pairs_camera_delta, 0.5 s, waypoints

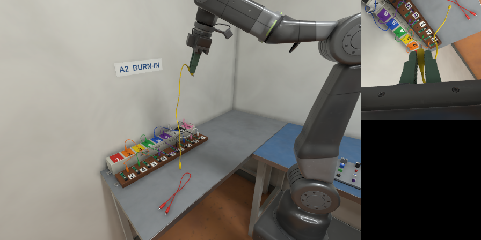R 45 -196 623, -24 79 56, 12 60 -79, 11. Base. Camera 1406, -7 -92 -39

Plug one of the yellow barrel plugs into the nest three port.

position x=+145 y=-14 z=+94 rotation rx=+0.7 ry=+9.1 rz=-2.7 grip=-11 | base forward=+0 left=+0 turn_left=+0.0
